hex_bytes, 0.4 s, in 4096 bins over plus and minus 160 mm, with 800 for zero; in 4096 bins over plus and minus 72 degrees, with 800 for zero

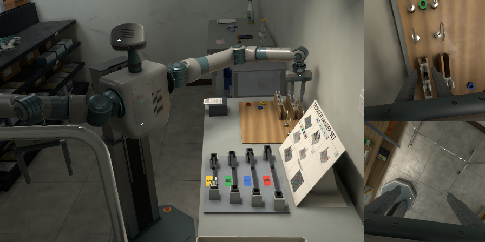R -508 690 979, 0 100 0, -97 0 -26, 128. L 571 854 1782, 0 100 0, -99 0 10, 40. Base. Camera 974, -4 47 88, 100 8 0

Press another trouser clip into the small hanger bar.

8008008008008008000007FB7FA97E800800800B0F800800800
